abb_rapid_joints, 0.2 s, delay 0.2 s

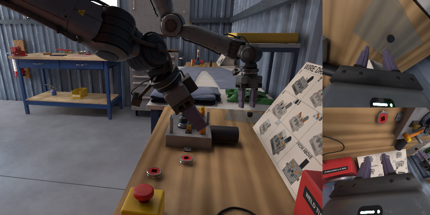R joints -39 39 -9 117 -17 -28 41, 298 -251 157, 54 29 -79, -29 95 16, 34. L joints 18 4 -7 59 -34 -72 -31, 507 187 72, 2 -8 -100, 94 35 -1, 41. Torso joints 715. Base. Camera 291 -775 359, -15 94 -31, 99 16 0
T_ROB_R: MoveAbsJ [-38.8,39.5,-9.4,117.3,-16.5,-28.0,41.4], vmax, fine, tool0;
T_ROB_R: g_MoveTo 33.8;
T_ROB_L: MoveAbsJ [18.4,3.9,-6.6,58.6,-34.4,-71.6,-31.1], vmax, fine, tool0;
T_ROB_L: g_MoveTo 40.8;
Set_torso [714.6];
Set_base [0.0,0.0,0.0];

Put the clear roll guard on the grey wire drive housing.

T_ROB_R: MoveAbsJ [-38.8,39.5,-9.4,117.3,-16.6,-28.0,41.5], vmax, fine, tool0;
T_ROB_L: MoveAbsJ [24.9,3.6,-7.0,45.9,-19.5,-69.5,-21.9], vmax, fine, tool0;
Set_base [0.1,0.0,0.0];
